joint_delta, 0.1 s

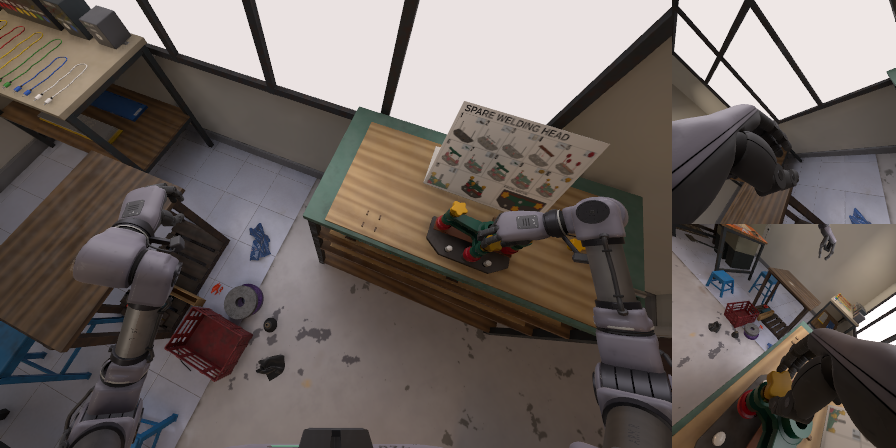R joints 8 51 94 88 -92 -75, 420 -438 186, 0 1 -100, 14 99 1, 32, tips 14 22 124, 22 69 125, 5 70 125, -12 43 56, -28 40 51. L joints -7 34 134 6 -71 34, 470 380 312, 34 7 -94, -92 -19 -34, 27, tips 15 -26 125, 22 -68 126, 5 -67 125, -11 -40 66, -27 -38 59. Torso joints 606. Base. Head 0 69. Camera 216 0 854, 36 0 -93, 0 -100 0

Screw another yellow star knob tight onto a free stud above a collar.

R416557561510660641485t505535487i499482494m500482493r500500500l500500500 L499501500500500501501t500500500i500500500m500500500r500500500l500500500 B500500500
